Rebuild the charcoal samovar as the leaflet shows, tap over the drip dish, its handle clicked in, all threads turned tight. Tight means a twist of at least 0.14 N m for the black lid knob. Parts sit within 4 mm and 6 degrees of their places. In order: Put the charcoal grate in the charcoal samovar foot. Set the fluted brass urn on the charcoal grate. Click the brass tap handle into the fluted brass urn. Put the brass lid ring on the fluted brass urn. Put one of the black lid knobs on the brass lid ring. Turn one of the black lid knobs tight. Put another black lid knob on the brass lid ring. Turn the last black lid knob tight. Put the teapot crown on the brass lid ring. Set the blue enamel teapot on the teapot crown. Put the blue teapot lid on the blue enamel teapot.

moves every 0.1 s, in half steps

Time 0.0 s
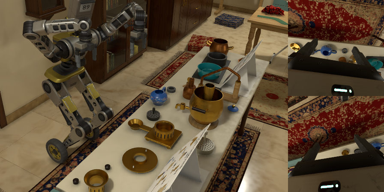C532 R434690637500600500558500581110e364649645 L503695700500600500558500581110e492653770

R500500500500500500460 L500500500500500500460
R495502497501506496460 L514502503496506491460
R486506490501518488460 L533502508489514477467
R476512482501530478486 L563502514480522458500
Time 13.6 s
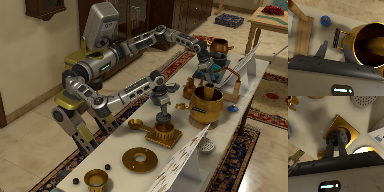C532 R540728581525596510537500407015e463705557 L612717650541588477451500413050e538671714

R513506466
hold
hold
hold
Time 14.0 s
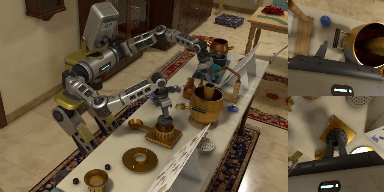C532 R541729577524597510536500407015e463705557 L612717650541588477451500413050e538671714

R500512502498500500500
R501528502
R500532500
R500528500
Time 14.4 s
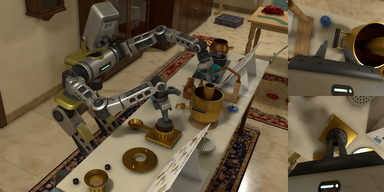C532 R541734577524597509536499407015e463707557 L612717650541588477451500413050e538671714

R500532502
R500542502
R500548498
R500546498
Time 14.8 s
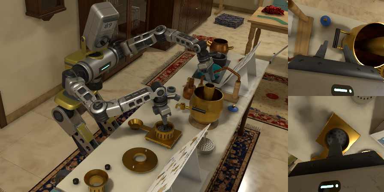C532 R541741577525596509536499407000e461711556 L611716650541588477451500413050e538671714

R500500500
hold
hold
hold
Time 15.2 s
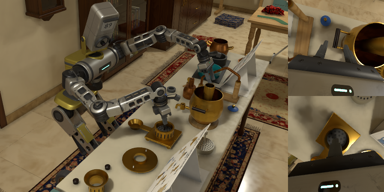C532 R541741577524597509536499407000e462711556 L611717650541588477451500413050e538672714

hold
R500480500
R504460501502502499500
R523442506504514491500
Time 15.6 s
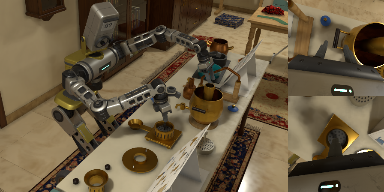C532 R542736578526596509534500406000e462709557 L612717650541588477451500413050e538671714

R544438513504530483500
R563450520504546474500
R574466525503560472540
R576470534502566476540
